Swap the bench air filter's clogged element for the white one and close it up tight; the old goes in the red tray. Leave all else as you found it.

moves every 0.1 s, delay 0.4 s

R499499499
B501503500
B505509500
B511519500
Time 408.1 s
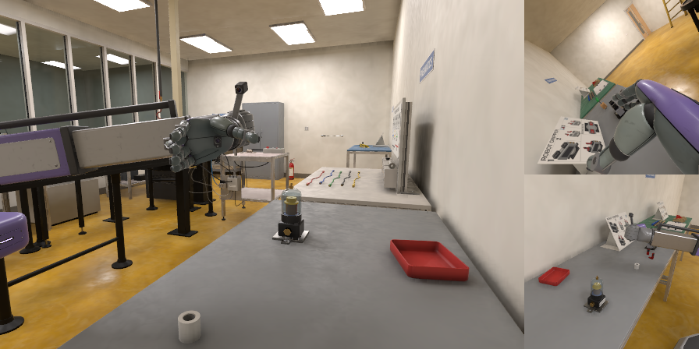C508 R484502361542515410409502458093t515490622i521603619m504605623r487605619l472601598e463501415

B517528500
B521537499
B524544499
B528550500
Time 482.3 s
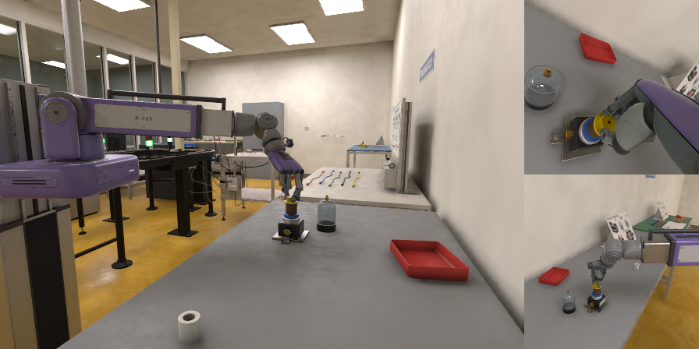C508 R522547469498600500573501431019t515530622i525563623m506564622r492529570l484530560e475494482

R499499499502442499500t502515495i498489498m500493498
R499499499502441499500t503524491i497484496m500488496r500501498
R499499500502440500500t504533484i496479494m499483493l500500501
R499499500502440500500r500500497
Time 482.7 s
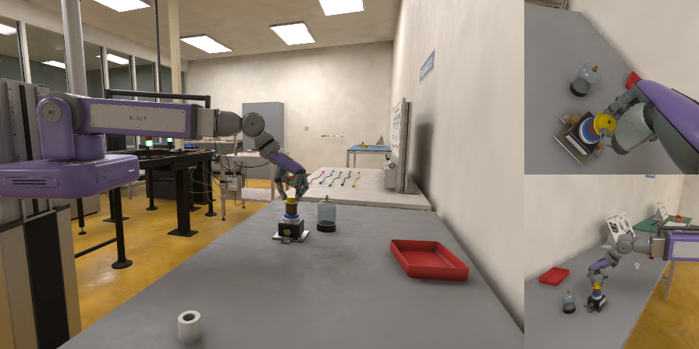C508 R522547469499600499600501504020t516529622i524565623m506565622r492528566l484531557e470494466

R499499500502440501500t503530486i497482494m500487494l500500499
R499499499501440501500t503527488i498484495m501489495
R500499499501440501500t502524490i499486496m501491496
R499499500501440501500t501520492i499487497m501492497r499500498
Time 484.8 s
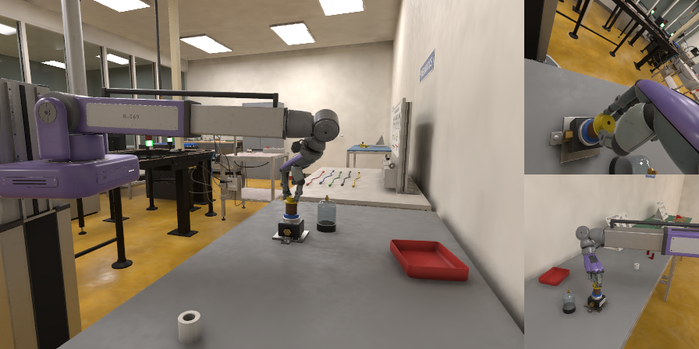C508 R522547469500600500442500581023t516526622i524565623m506565623r491528565l483531557e516495451

R498499499500555500500t500497500i500505499r500501506l500500509
R498499499500556499500t500501500l500500505
R499499499500555499500i500498500r500502505l500500505
R499498500500556499500r500502505l501500504
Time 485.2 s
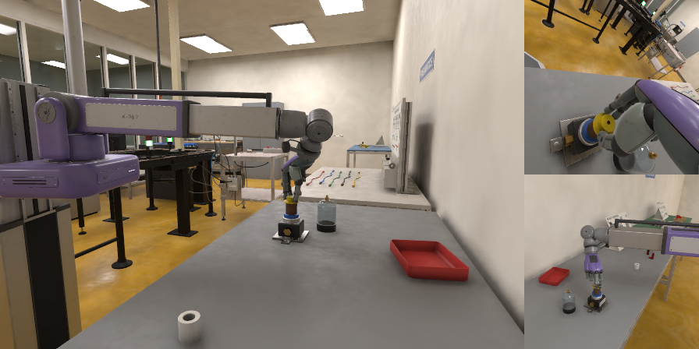C508 R522547469499600500477500597037t516521622i524574623m506572623r492529568l482531560e507495447

R498499500500555499500r500501503l501501504
R498499500500555498500r500501503
R499499499499555498500l500501502
R499499500499556499500l500501502
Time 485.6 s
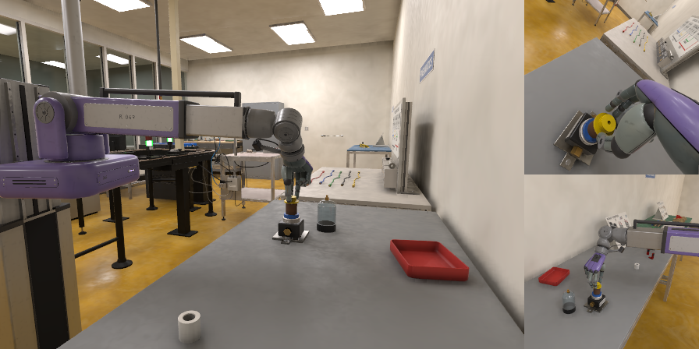C508 R522547469498600500551501586036t516522622i524573623m506573623r492531575l482531566e487495448

R499499500499555499500
R499499500499555499500l500501502
R499499500499555499500
R500499500499555499500
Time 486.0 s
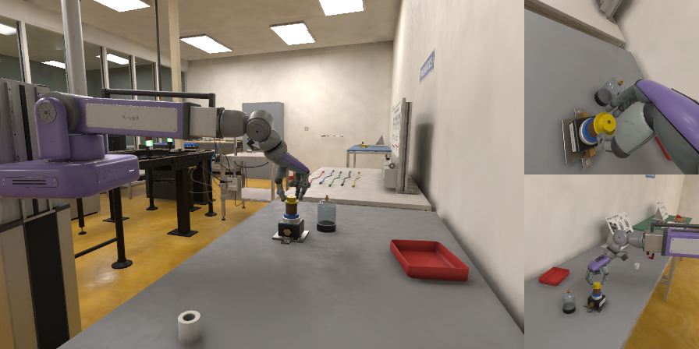C508 R522547468498600500596501527036t516522622i524573623m506573623r492532578l482532569e472494460

R500498500498556499500
R500498499498556500500
R500499499498556500500
R500499499499556501500
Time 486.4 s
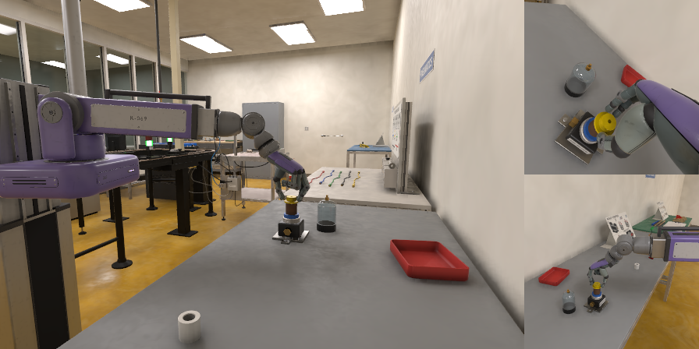C508 R522547469499600502589502454036t516522622i524573623m506573623r492532578l482532570e471494476

R500499499499556501500
R500499499499556501500
R500499500499555501500
R499499500500552502500t499502500i500499500m501498500
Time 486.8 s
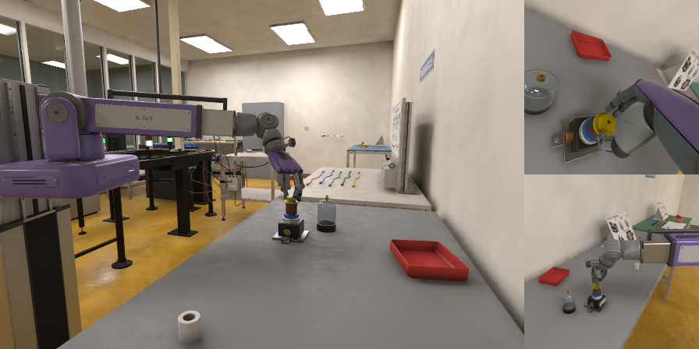C508 R522546469501600501532501405036t516522622i524573623m506573623r492532578l482532570e484494489

R499499499500541502500t499505500i500496500m501495500
R499499499500527502500i500492500m500491500
R499499499500513501500t500505500i500491500m500495500
Rt500504500i500496500m500495500
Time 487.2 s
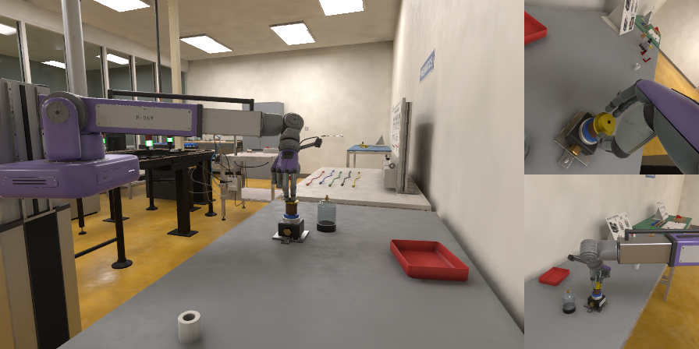C508 R522546469501600500460501409036t515522622i524573623m506573623r492532578l482532570e504495492

Rt500504500i500501500m500501500
R500499499500496500500t501510497i499494499m500495498r500499499l500500499
R500499499500486500500t503527489i498484496m499486494r500499496l501499497
R499499499500473500500t504531485i497480494m499482492l501499496
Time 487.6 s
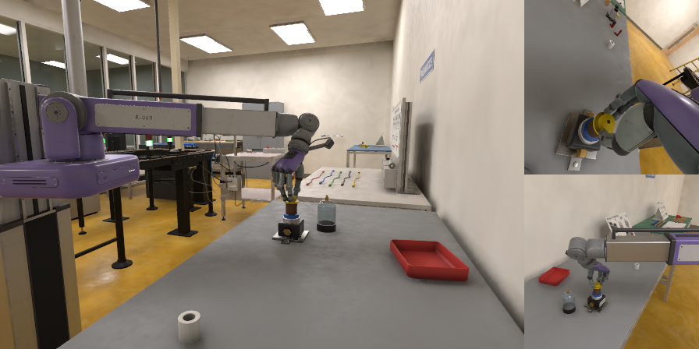C508 R522546469500600500438500421024t515527622i524566623m506566623r492532578l482532570e511495490

R499499499500458500500t504531486i497480495r500499496l502499496
R499499499500447500500t504531485i497480494m499483493r500499496l502500496
R499499499500443499500t505534482i497479493m499481491r500499496l502500496
R499499499500441499500t505534483m500482492r500499496l501499496
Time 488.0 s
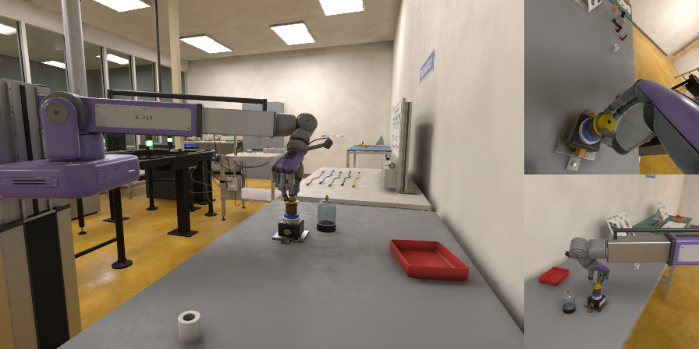C508 R522547469500600500454500411019t515531621i524565623m506565622r492531576l482531568e507495491

R499499499500441499500t504532484i496482494m501483493r500499496l500499496
R499499499500441499500t503528487i496484495m501486494r500499496l500499496
R499499500501441499500t503523490i496488497m499488495r500499496
R499499500501441499500t502518493i497490497m499491496r500499496l500500498
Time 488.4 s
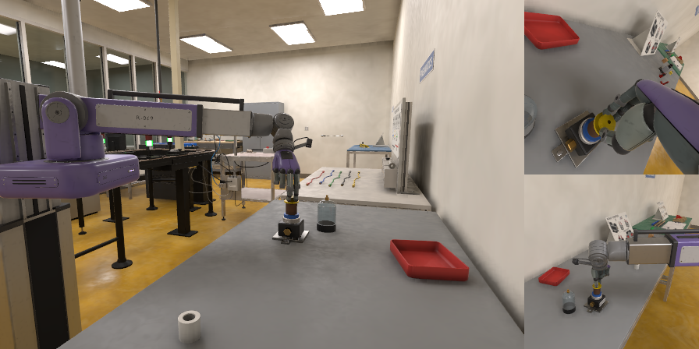C508 R522547469499600500528501404018t515531622i526563623m505564622r492530572l484531563e486495490

R499499499501442499500t502513495i497492498m500493497r500500496
R499499499501443499500t501510497i498493499m501494498r500500496l500501499
R500499499501443499500i498492498m501493498
R500499500502442500500t501519493i498487497m500489496
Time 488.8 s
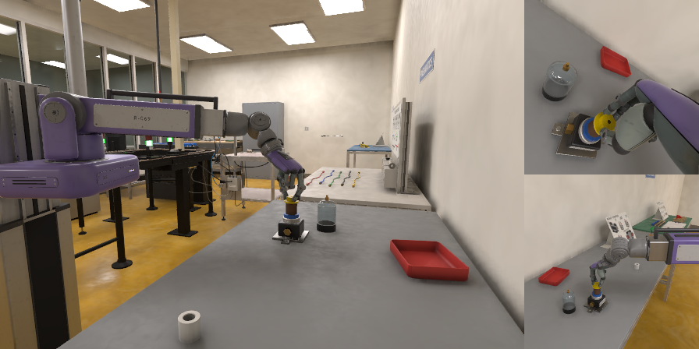C508 R522546469499600500589501454019t515531622i524565623m505565623r492529568l483530558e471494477

R499499500502441500500t503527488i498483495m499486494
R499499500502440500500
R499499500502440500500t503528487m500486494r499500498
R499499500502440501500t503529487i497484495m500485494
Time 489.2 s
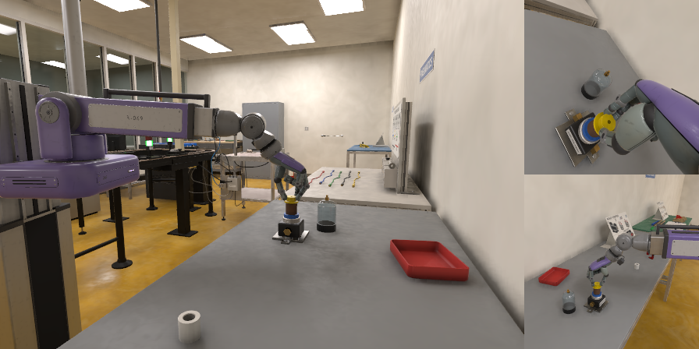C508 R522546468499600498595501530020t515530622i524565623m506564623r492529565l483531557e472494460

R499499500502440501500
R499499500501441501500
R499499500501440501500t503527488i497485496m501487494
R499499500500443502500t502524490i497487496m501488495
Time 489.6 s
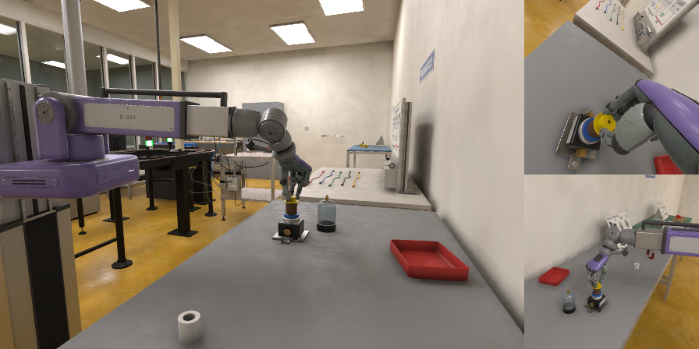C508 R522546468501600499543501591019t515530621i525564623m505564622r492529564l483531557e488494447

R499499500500456502500t502523491i497488497m501489496
R499498500500471502500t502521492m500490496
R499498500500486501500t502520492i498489497m500491496
R499499500500495501500t501519493
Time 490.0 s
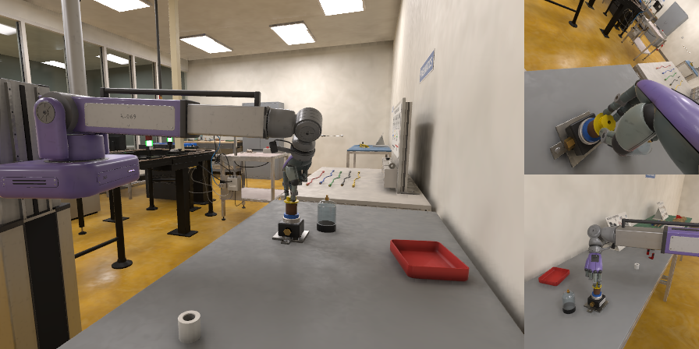C508 R522546468502600500464501593019t515530622i524564623m506564623r492528564l483531557e510495448

Rt500518494m500492497
Rt501521492m500491496
Rt501524491i498487497m500489496
Rt501512496i499494499m500495498r500500499
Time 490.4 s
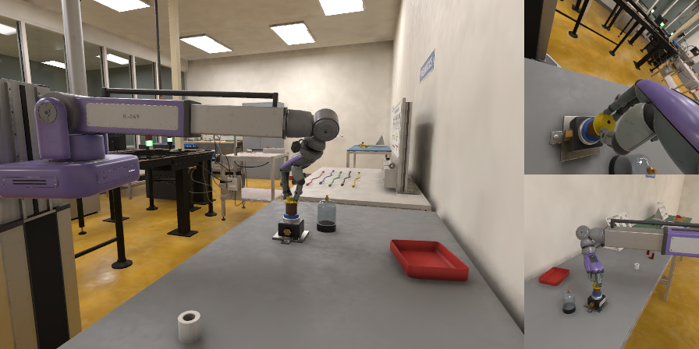C508 R522546469500600500441500581019t516529622i524564623m506564622r492528564l483531557e516495451

R499499500500499500500t501500500i500501500m500501500r500500499l500500499
Rt500499500r499500500l499500500
R498499500500500500500t500499500i500501500m500501500r499500500l500500501
R498499499500504500500i500501500m500501500r500500501l500500501
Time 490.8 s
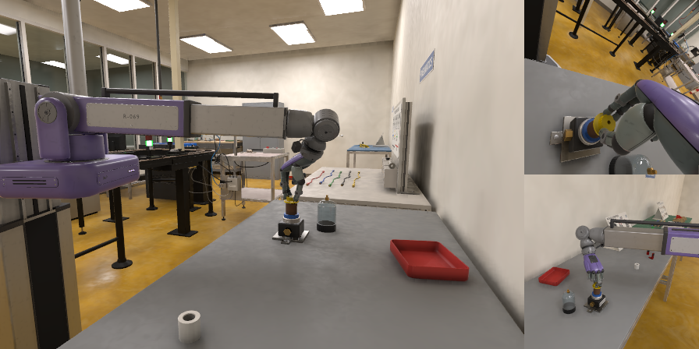C508 R522546469500600500441500581020t515529622i524564623m506564622r492528564l483531557e516495451

R499499499500509500500t500499500i500502500m500502500r501500500
R499499499500523500500t500496500i500505500m500505500r500500501l501500502
R499499500500539500500t500493500i499507500m500507500r500501505
R498499499500551500500t500495500r500501506l500500505
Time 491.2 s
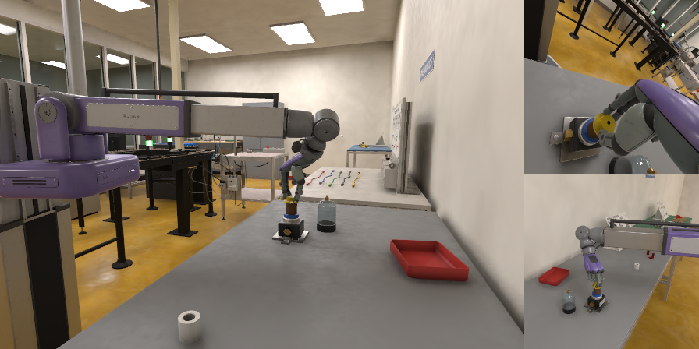C508 R522546469500600500442500581024t515527622i525566623m506565623r491528565l482531557e516495451

R498498499501555499500t500498500l500501509
R498498499501556499500r500502508l500501507
R499499500500556499500t500501500l500501505
R499499500500556499500l500501504
